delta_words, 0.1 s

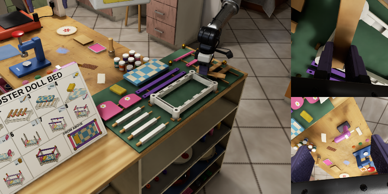R -314 341 900, 0 100 0, -94 0 -35, 94. L 275 716 1092, 3 100 1, -40 3 -91, 23. Base. Camera 817, 0 63 78, 100 -1 0

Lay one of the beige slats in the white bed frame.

R right 0 L left 25 near 2 cw 9 tipleft 1 close 23 B500500500
